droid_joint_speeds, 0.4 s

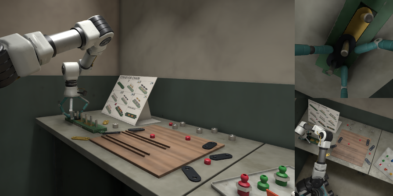R joints -48 138 36 90 -67 58 83, 615 -263 -1, 11 -2 -99, -63 77 -9, 46, tips 0 -30 167, 25 15 167, -25 15 167. Torso joints 257. Base. Camera -528 -595 285, 99 -7 -13, -6 -100 2

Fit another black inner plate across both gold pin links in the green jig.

[0.19, -0.06, 0.00, 0.04, 0.07, 0.16, -0.08, 0.73, 0.000, 0.000, 0.000, 0.000, 0.000, 0.000, 0.000, 0.000, 0.000, 0.000, 0.000, 0.000, 0.000]
